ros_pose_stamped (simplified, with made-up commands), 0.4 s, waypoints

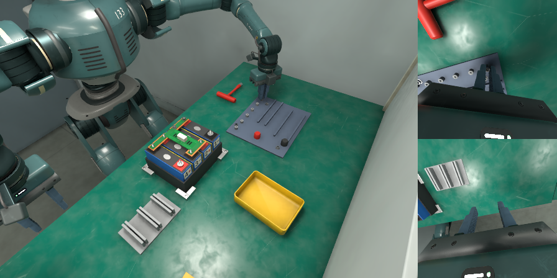R 400 -372 991, 0 0 -100, 8 -100 0, 46. L 426 404 830, 0 0 -100, 42 91 0, 9. Base. Camera 791 -312 1425, -47 49 -73, 76 65 -4
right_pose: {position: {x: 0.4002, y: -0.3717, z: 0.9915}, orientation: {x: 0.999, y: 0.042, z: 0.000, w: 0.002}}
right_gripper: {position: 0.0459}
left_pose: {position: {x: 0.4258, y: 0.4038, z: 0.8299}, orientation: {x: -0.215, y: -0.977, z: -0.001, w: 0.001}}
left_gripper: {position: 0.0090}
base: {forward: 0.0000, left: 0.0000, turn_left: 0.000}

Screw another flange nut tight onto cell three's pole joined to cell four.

right_pose: {position: {x: 0.4001, y: -0.3717, z: 0.9915}, orientation: {x: 0.999, y: 0.042, z: 0.000, w: 0.002}}
left_pose: {position: {x: 0.4053, y: 0.2784, z: 0.8960}, orientation: {x: -0.043, y: -0.999, z: 0.004, w: 0.003}}
left_gripper: {position: 0.0001}
